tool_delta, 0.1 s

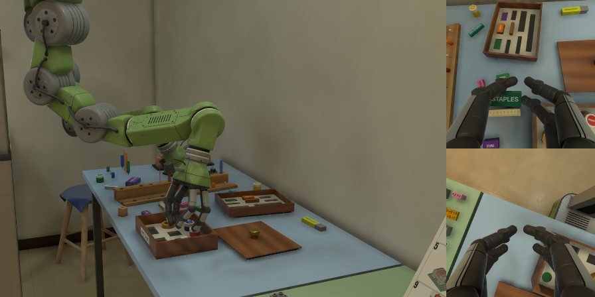R -99 444 1193, -24 94 -24, -71 0 70, 10, tips 18 -13 147, 18 13 147, -18 29 147, -18 -31 147. L -86 463 1565, 47 84 26, 39 6 -92, 10, tips 18 13 147, 18 -13 147, -18 -63 146, -18 8 146. Base. Camera 572, 0 21 98, 100 -1 0

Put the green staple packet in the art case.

R500500500500500500501t500500500i500501501m500500500r500500500 L500500500500500500499t500500500i500499500m500511502r500490496 B452466500
